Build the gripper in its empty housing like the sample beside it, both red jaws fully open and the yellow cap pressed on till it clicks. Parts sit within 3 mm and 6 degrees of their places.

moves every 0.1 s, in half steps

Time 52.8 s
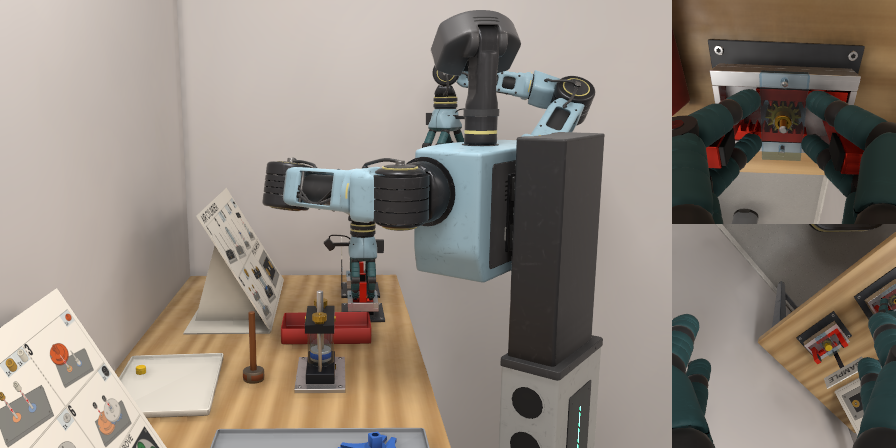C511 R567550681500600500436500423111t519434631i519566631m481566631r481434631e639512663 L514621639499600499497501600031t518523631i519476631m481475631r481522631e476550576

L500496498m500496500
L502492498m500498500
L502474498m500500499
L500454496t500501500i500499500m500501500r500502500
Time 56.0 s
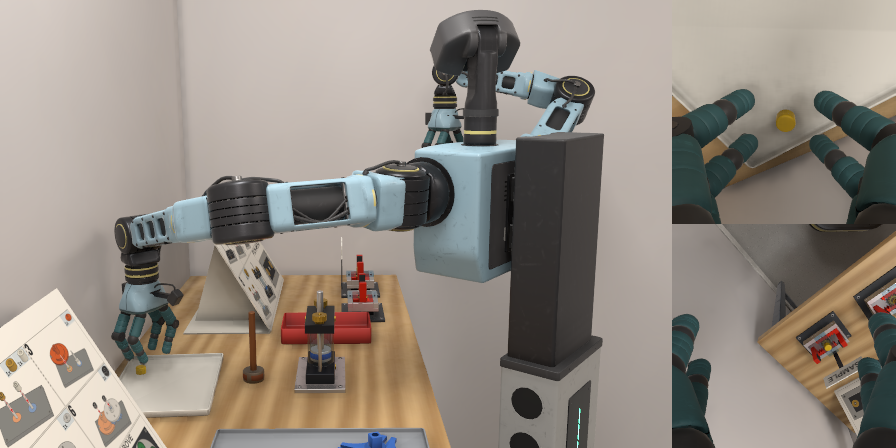C511 R566550681500600500436500423111t519434631i519566631m481566631r481434631e639512663 L411622548501600500449501414040t518528631i519472631m481472631r481528631e464549497

L498514496
hold
L502500500500500502500
hold
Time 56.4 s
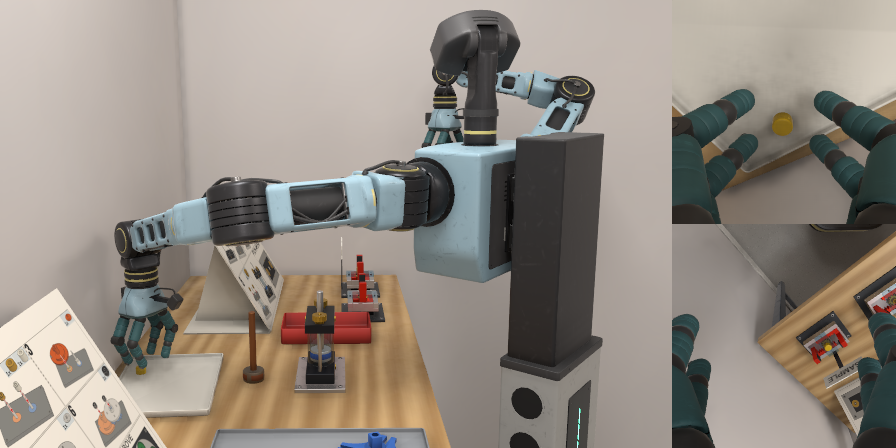C511 R567550681500600500436500423111t519434631i519566631m481566631r481434631e639512663 L411624548500600500450500413040t518528631i519472631m481472631r481528631e464549497

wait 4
L502498502
hold
hold
hold
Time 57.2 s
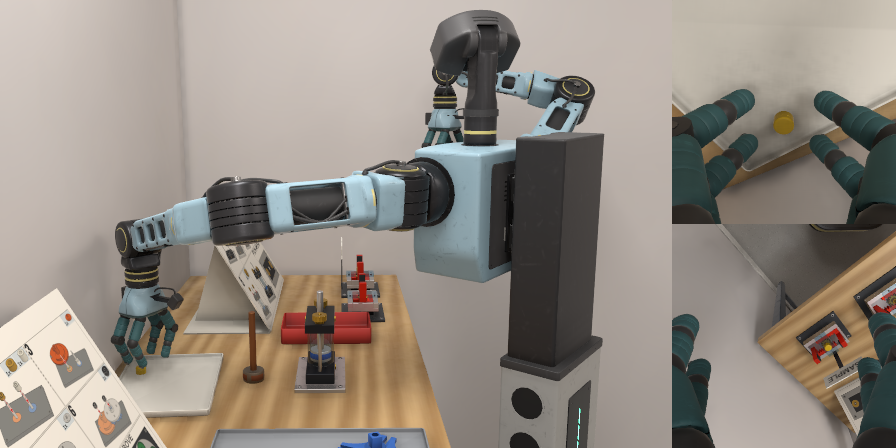C511 R567550681500600500436500423111t519434631i519566631m481566631r481434631e639512663 L411624548500600500450500413040t518528631i519472631m481472631r481528631e464549497

hold
L504516498t500496500i500504500m500504500r500496500
L506530498
L506538500t501500500i500502500m500501500r500499500
L504532500t500494499i500511498m500511498r500489498
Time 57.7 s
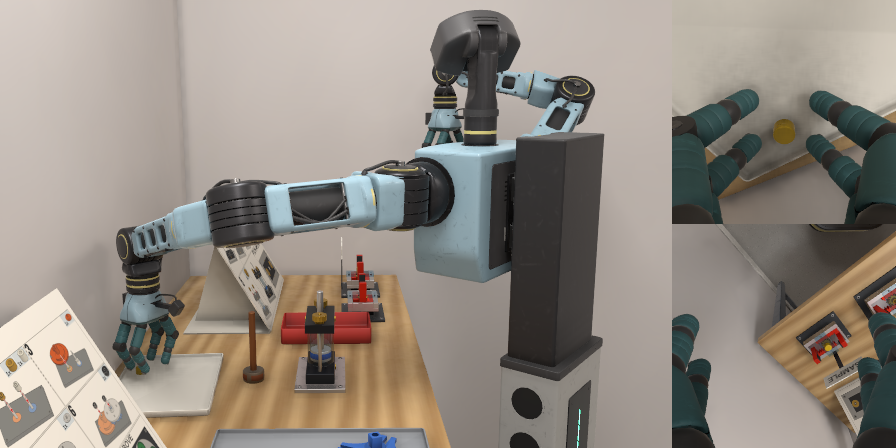C511 R567550681500600500436500423111t519434631i519566631m481566631r481434631e639512663 L411628548500600500450500413034t518525631i519475631m481475631r481525631e464550498

Lt500501500i500501500m500501500r500500501
L502508498t500493498i500511497m500511497r500490497
Lt500501501i500497501m500497501r500503501
hold
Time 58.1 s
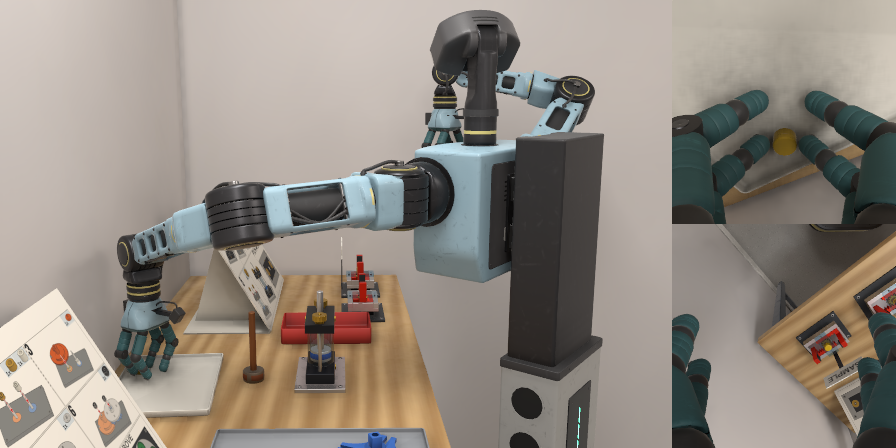C511 R567550681500600500436500423111t519434631i519566631m481566631r481434631e639512663 L411631548500600500450500413023t518521630i519482630m481482629r481519629e464551498

hold
Lm500507501r500493501
Li500498500m500508501r500492501
Lm500509500r500492500
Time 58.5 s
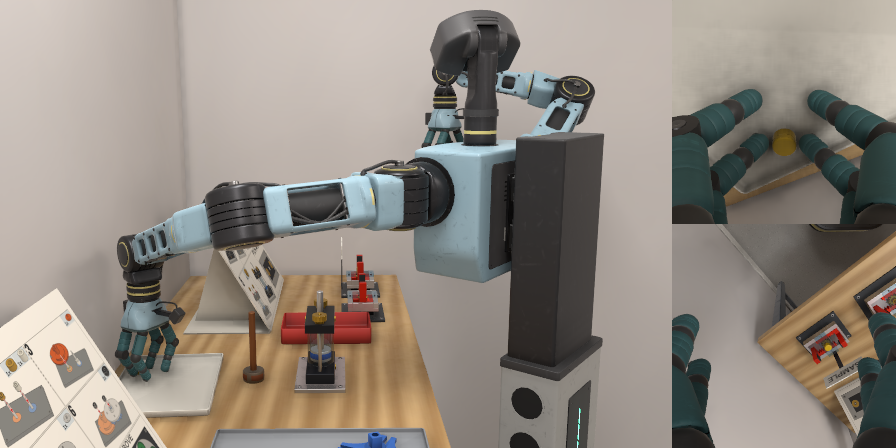C511 R567550681500600500436500423111t519434631i519566631m481566631r481434631e639512663 L411631548500600500450500413030t518524631i519477631m481483631r481518631e464551498

Lr500495500
Lm500507499r500493499
Lm500509498r500490498
Lm500512497r500488497
Lm500514495r500486496
Lm500515494r500485494
hold
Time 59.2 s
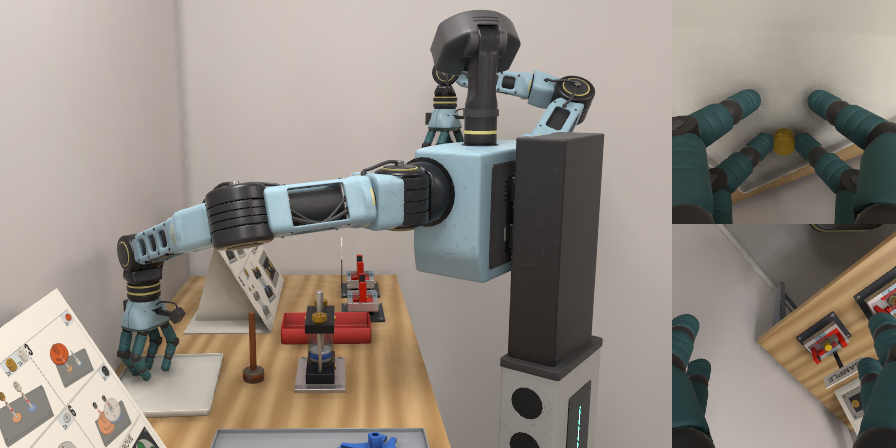C511 R567550681500600500436500423111t519434631i519566631m481566631r481434631e639512663 L411630548500600500450500413031t518524631i519476631m481485632r481515633e464551498

hold
L508478506500502500500
L521456515500506500500
L550442539500516500500
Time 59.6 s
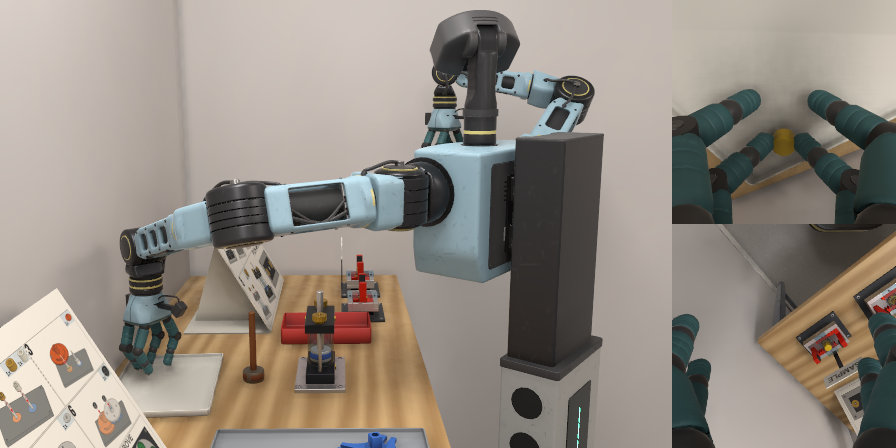C511 R566550681500600500436500423111t519434631i519566631m481566631r481434631e639512663 L413627550500600500448500414031t518524631i519476631m481485632r481515632e464550497

L579440564500524500500
L605444585500532500500e500482504
L617446596500534500500e493480516
L625450602500536498500e487476529
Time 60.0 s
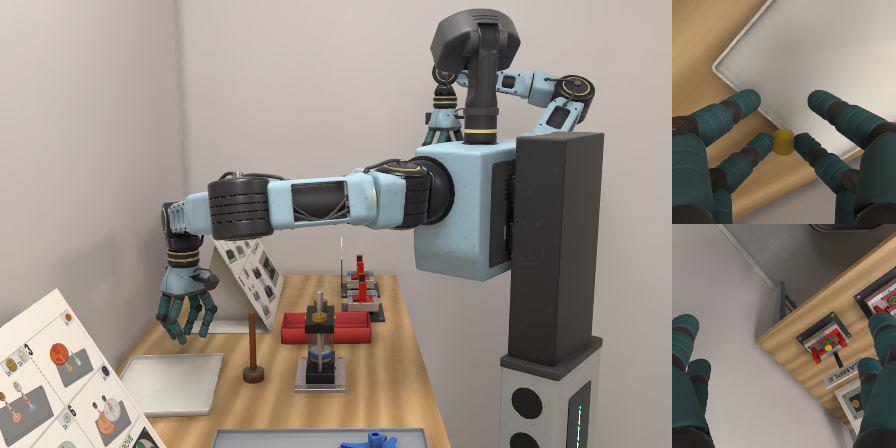C511 R567550681500600500436500423111t519434631i519566631m481566631r481434631e639512663 L429617564499600500434499425031t518524631i519476631m481485632r481515632e464548496

L628452604500538498500
L629454603500538498500
L629458603500538498500
L631464603500538498500
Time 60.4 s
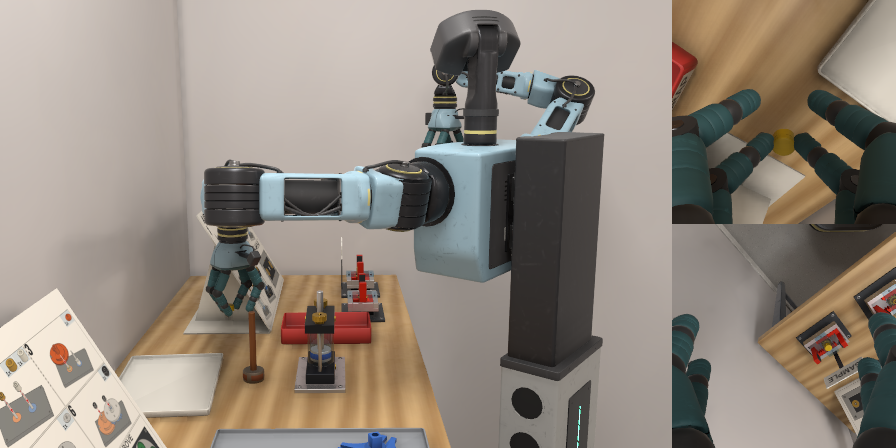C511 R567550681500600500436500423111t519434631i519566631m481566631r481434631e639512663 L447611579499600500421499438031t518524631i519476631m481485632r481515632e461544505

L632470605500538498500
L634476605502538498500e482478613
L634480607502536498500
L634484607502536498500
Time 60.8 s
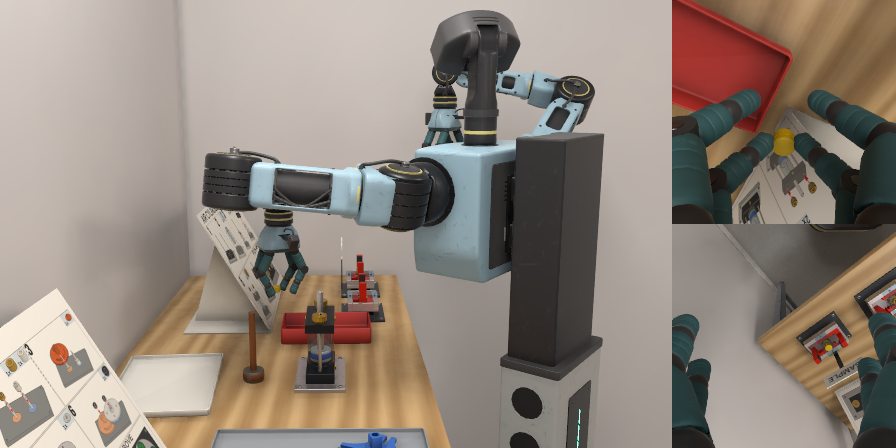C511 R567550681500600500436500423111t519434631i519566631m481566631r481434631e639512663 L471606599499600500409499459031t518524631i519476631m481485632r481515632e458541522

L634490607500538498500
L636496607500538498500
L636500605502538498500
L633504603502536498500
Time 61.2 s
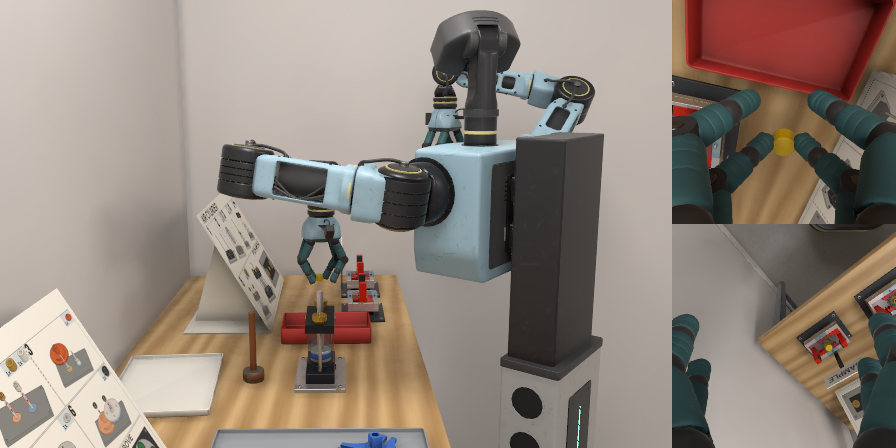C511 R567550681500600500436500423111t519434631i519566631m481566631r481434631e639512663 L490605615499600499403499476031t518524631i519476631m481485632r481515632e460540546

L627506600502536498500
L615512590502532498500e562508619
L598518575502528498500e561512599
L567534551504518498500e543514564
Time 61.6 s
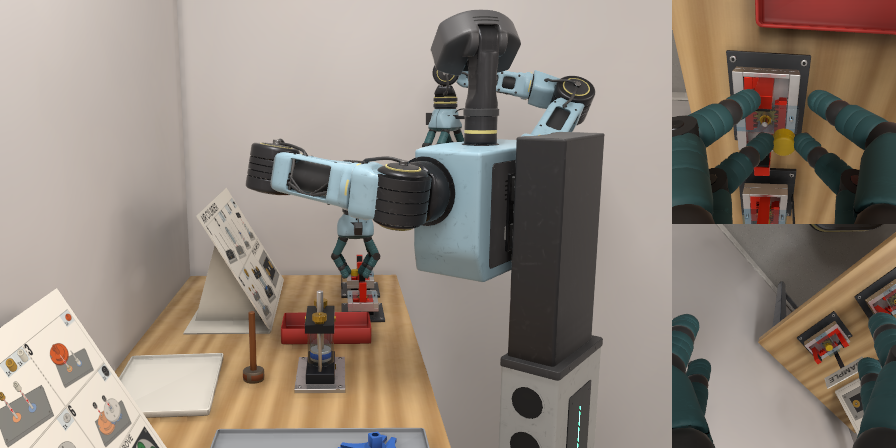C511 R567550681500600500436500423111t519434631i519566631m481566631r481434631e639512663 L509607631499600499400499495031t518524631i519476631m481485632r481515632e470541567

L537546526504510498500e524524535
L514544509
L504534500502502500500
L502520498
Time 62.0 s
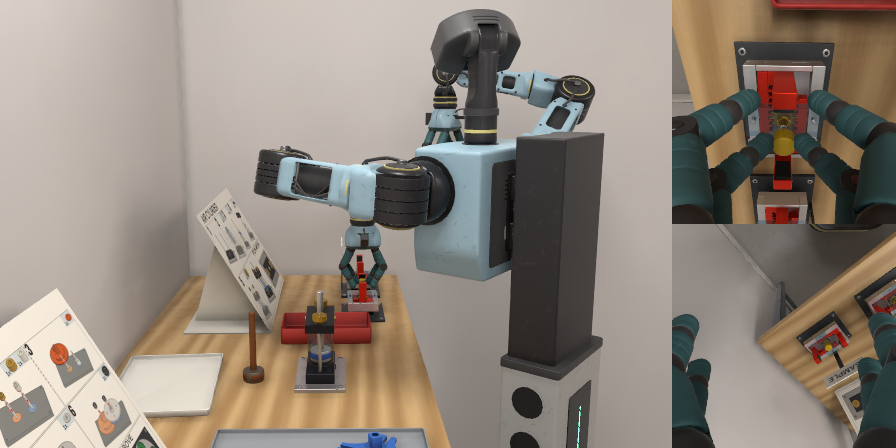C511 R567550681500600500436500423111t519434631i519566631m481566631r481434631e639512663 L514614635500600500400500500031t518524631i519476631m481485632r481515632e473544572

hold
hold
hold
hold
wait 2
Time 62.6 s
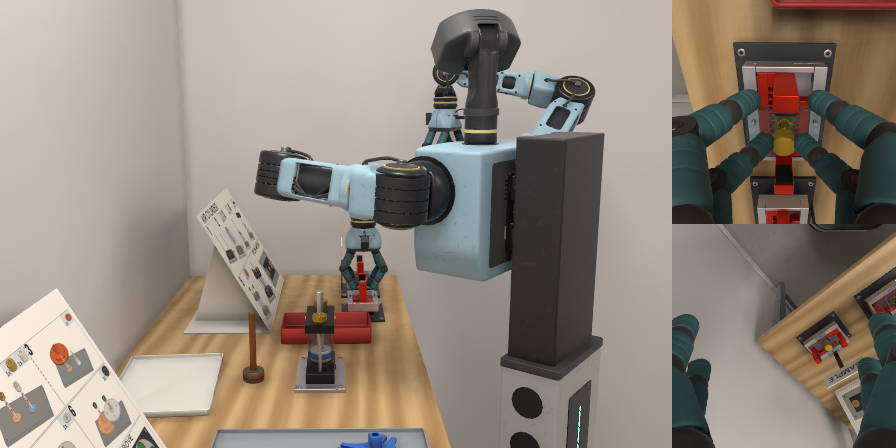C511 R567550681500600500436500423111t519434631i519566631m481566631r481434631e639512663 L514615635500600500400500500031t518524631i519476631m481485632r481515632e473545572

hold
L500500496
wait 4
L500502496498500500500
L500506496496500498500
L500510496
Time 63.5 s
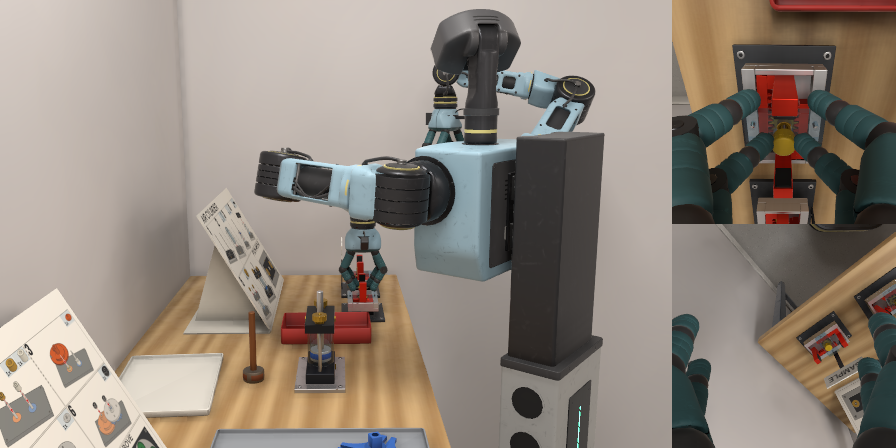C511 R567550681500600500436500423111t519434631i519566631m481566631r481434631e639512663 L514616634500600498400500500031t518524631i519476631m481485632r481515632e473545572

L500512498
L500512498
L500512498
hold
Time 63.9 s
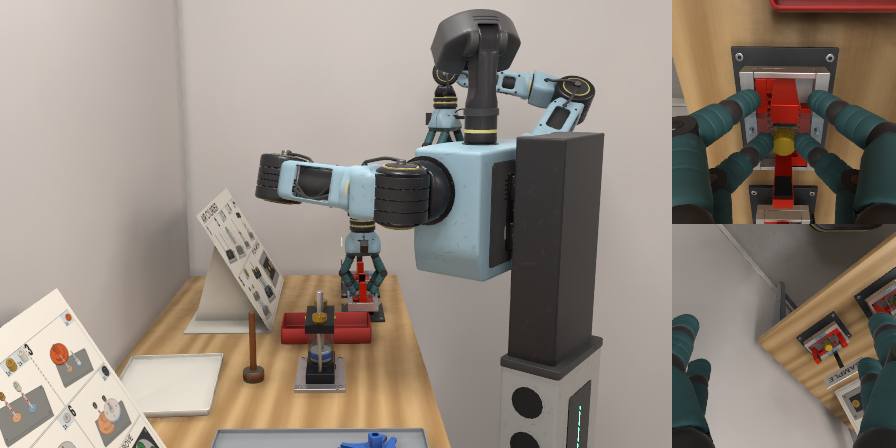C511 R567550681500600500436500423111t519434631i519566631m481566631r481434631e639512663 L514618634500600498400500500031t518524631i519476631m481485632r481515632e473546573

hold
hold
Lt500511500m500491500r500509500
Lt500526500m500492499r500510500
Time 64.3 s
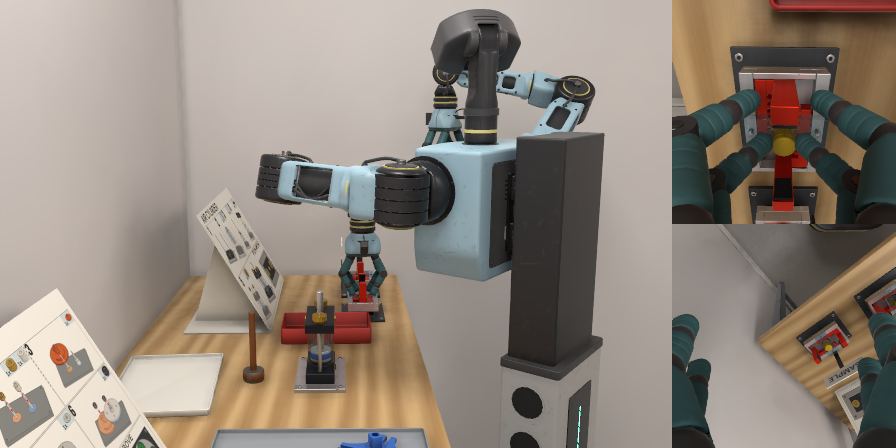C511 R567550681500600500436500423111t519434631i519566631m481566631r481434631e639512663 L514618634500600498400500500033t518526631i519476631m481485632r481516632e473546573

Lt500524501
Lt500517501m500492500r500510500
Lt500511501m500496500r500509499
Lt500510500m500498500r500508499
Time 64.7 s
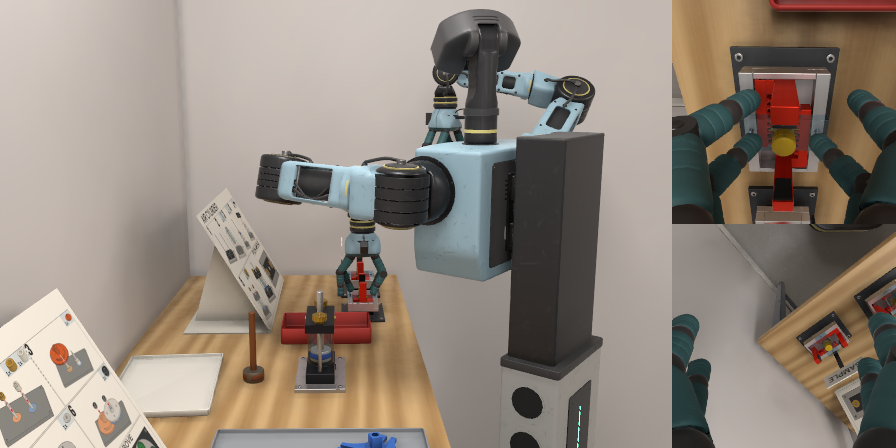C511 R567550681500600500436500423111t519434631i519566631m481566631r481434631e639512663 L514618634500600498400500500061t518553633i519476631m481475632r481529632e473546573

Lt500511499
Lt500511498
hold
Lm500501499
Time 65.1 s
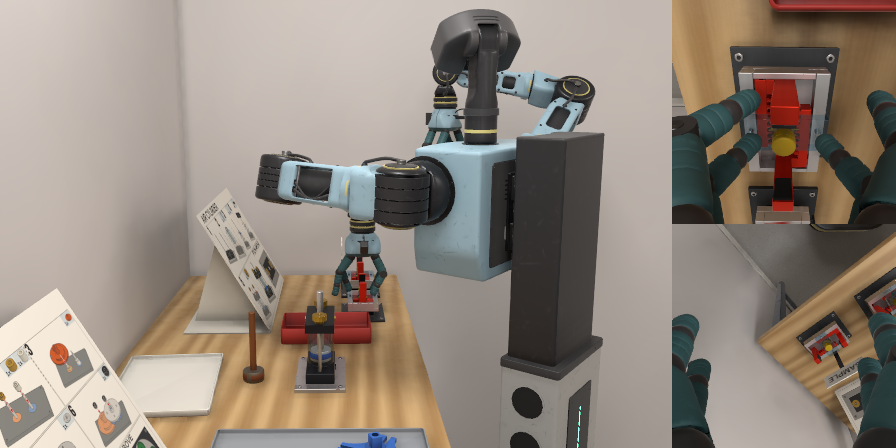C511 R567550681500600500436500423111t519434631i519566631m481566631r481434631e639512663 L514618634500600498400500500073t518565631i519476631m481476631r481532631e473546573

hold
hold
L502490496
L504480496
L510472497496500500500
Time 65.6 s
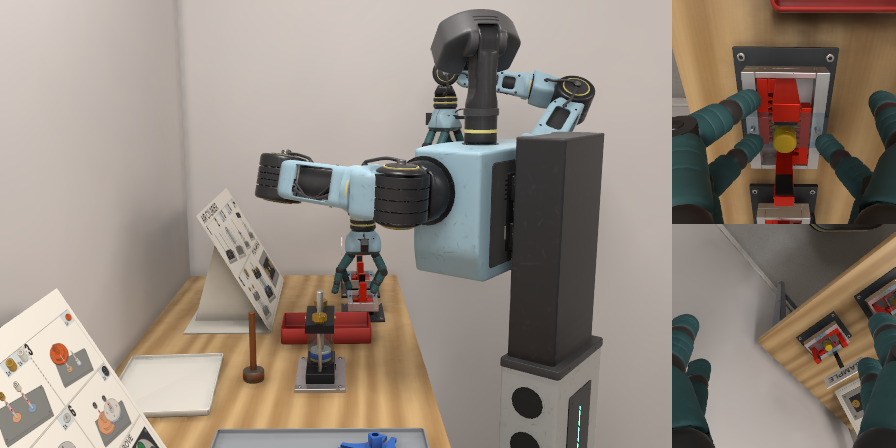C511 R567550681500600500436500423111t519434631i519566631m481566631r481434631e639512663 L514617634500600498400500500073t518566631i519476631m481476631r481533631e473546572

L518470499492500500500
L530476498484500501500
L538484500480500501500
L540494500480500501500
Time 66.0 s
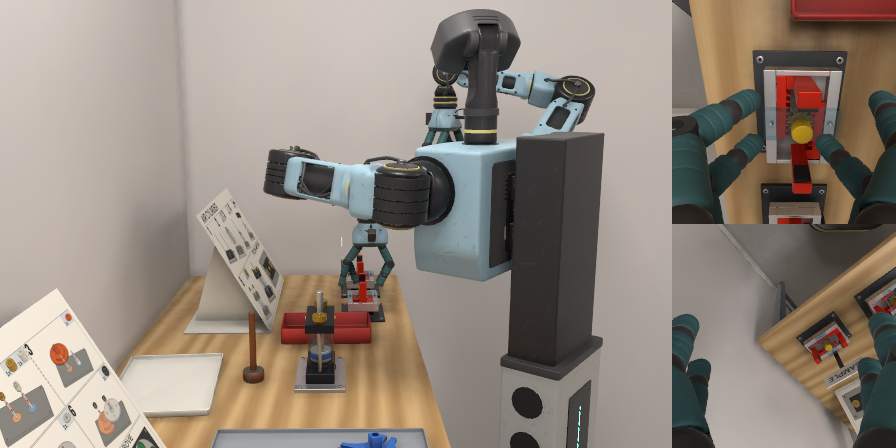C511 R567550681500600500436500423111t519434631i519566631m481566631r481434631e639512663 L519613635500599489400500500073t518566631i519476631m481476631r481533631e477544576

L536500498482500501500
L524506497
L512508495
L504510498
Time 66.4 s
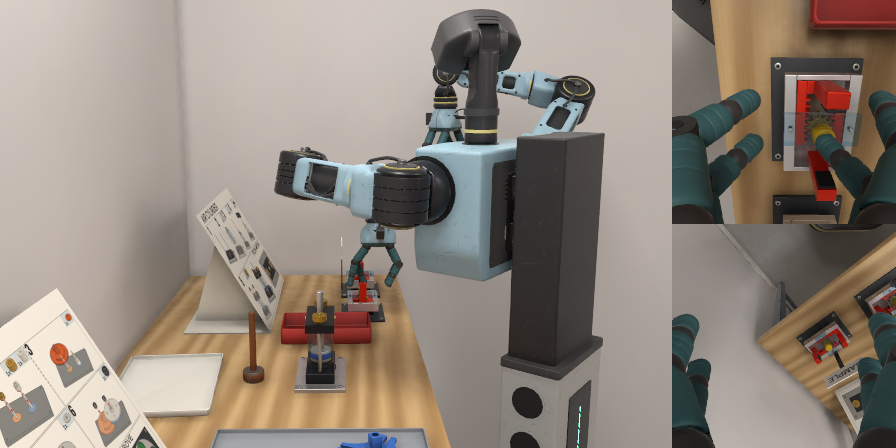C511 R567550681500600500436500423111t519434631i519566631m481566631r481434631e639512663 L523614634500598483400500500073t518566631i519476631m481476631r481533631e481546581

L500510498
L500510498
L500512498
L500514498r500501500
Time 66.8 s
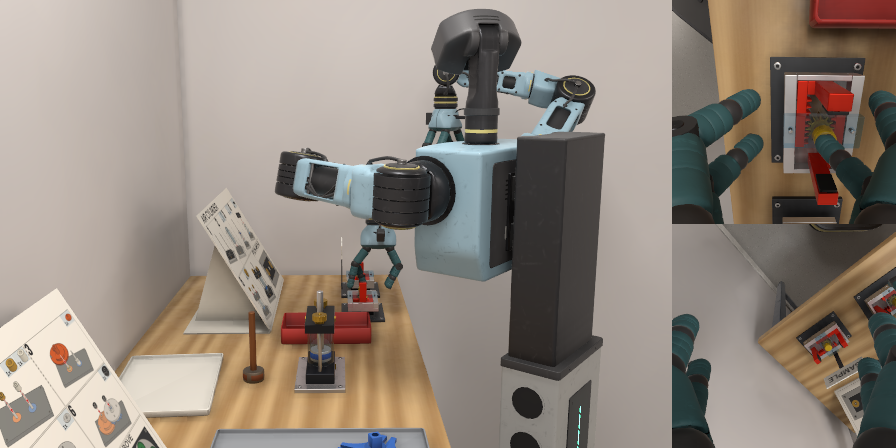C511 R567550681500600500436500423111t519434631i519566631m481566631r481434631e639512663 L523615634499599483400499500073t518566631i519476631m481476631r481532631e482546581

L500518498
L500516498
Lr500502502
Lr500499502
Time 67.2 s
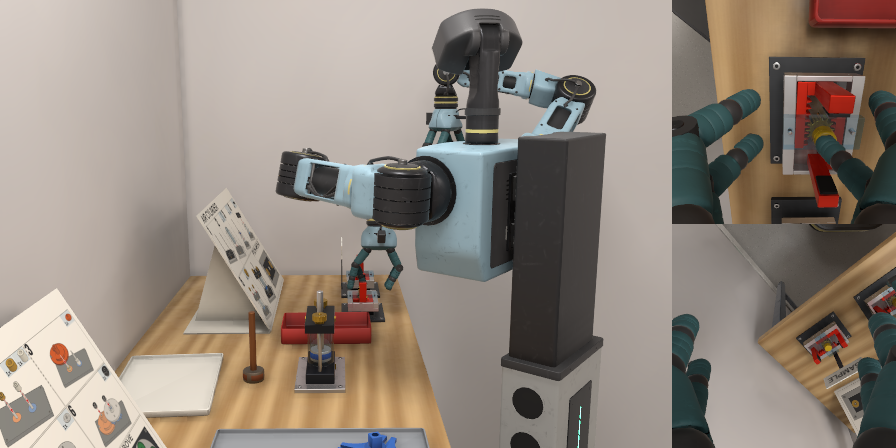C511 R567550680500600500436500423111t519434631i519566631m481566631r481434631e639512663 L523615634498599484400498499073t518566631i519476631m481476631r481532630e482546581

Lr500497502
Lr500494502
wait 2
Lr500494502
L502496498
L502464498r500495502
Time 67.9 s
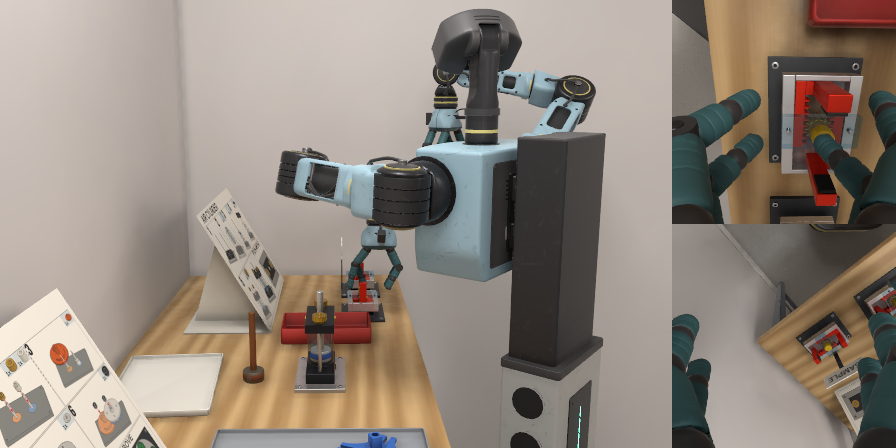C511 R567550681500600500436500423111t519434631i519566631m481566631r481434631e639512663 L522615634498599484400497499073t518566631i519476631m481476631r481530632e482546581

L502424492r500496502
L501386482r500502500
L502380462r500505499
L503398444
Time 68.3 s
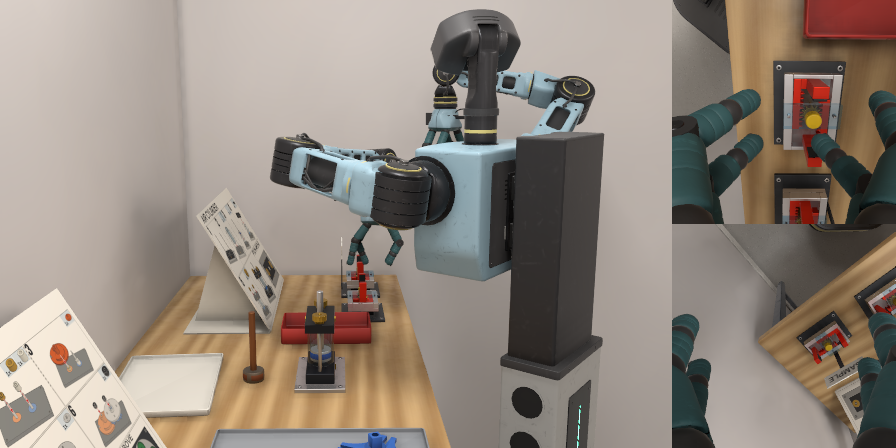C511 R567550681500600500436500423111t519434631i519566631m481566631r481434631e639512663 L523601633499599484400499500073t518566631i519476631m481476631r481529632e480539579

L501426436
L501450440498500498500
L500470454
hold
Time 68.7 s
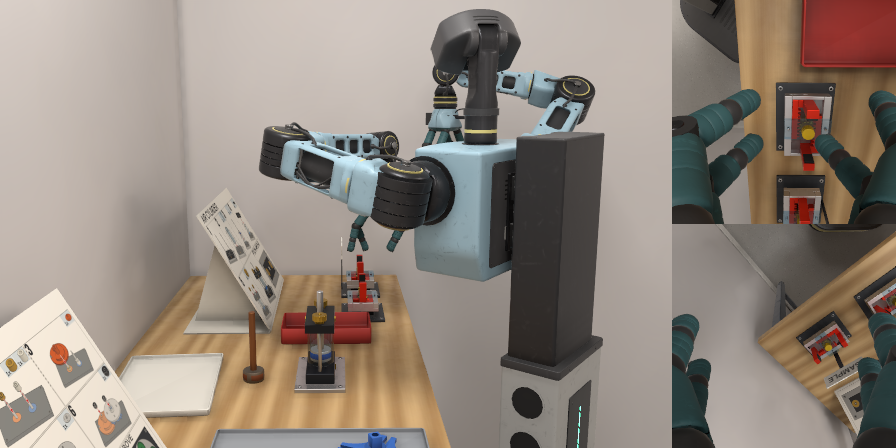C511 R567550681500600500436500423111t519434631i519566631m481566631r481434631e639512663 L523590623500599483400500500073t518566631i519476631m481476631r481532631e475534573

L501494486
hold
hold
hold
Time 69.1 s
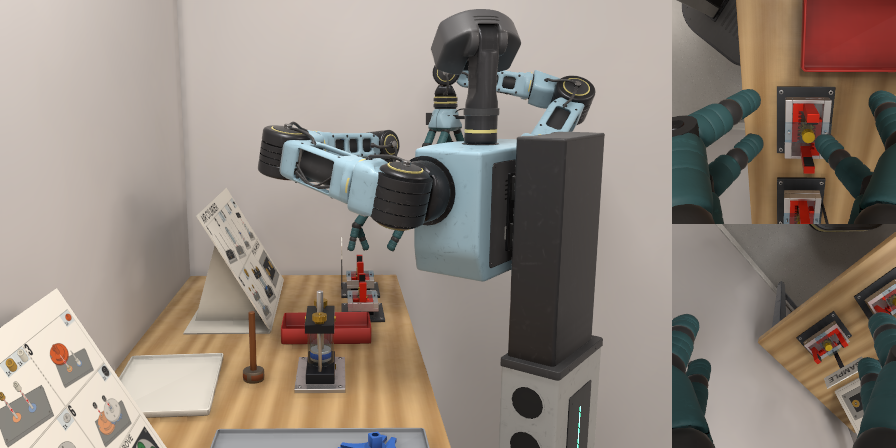C511 R567550681500600500436500423111t519434631i519566631m481566631r481434631e639512663 L523590622500599483400500500073t518566631i519476631m481476631r481532631e475534572

hold
hold
hold
hold
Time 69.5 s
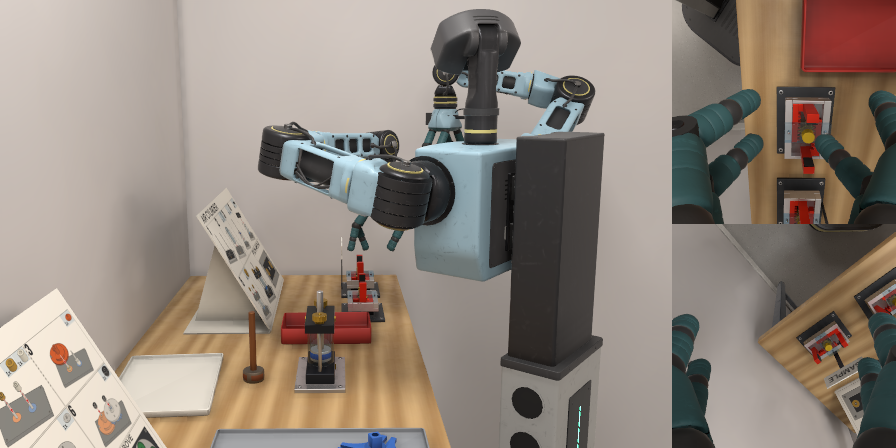C511 R567550681500600500436500423111t519434631i519566631m481566631r481434631e639512663 L523590622500598483400500500073t518566631i519476631m481476631r481532631e475534572

done
